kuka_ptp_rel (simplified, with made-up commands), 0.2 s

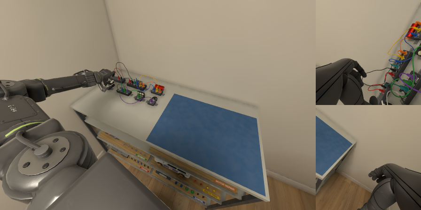R joints 118 113 -93 133 85 -78 20, 344 -419 310, 0 0 -100, 100 1 0, 81, tips 13 -10 103, 18 89 104, 3 90 105, -11 90 102, -24 88 86. L joints 83 98 -106 83 22 -7 50, 460 687 185, 36 43 -83, -91 -3 -41, 28, tips 13 -11 91, 13 -67 91, 5 -36 62, -9 -34 55, -18 -32 50. Torso joints 802. Base. Head 37 46. Camera 116 49 624, 56 42 -72, 60 -80 0

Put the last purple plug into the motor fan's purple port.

END
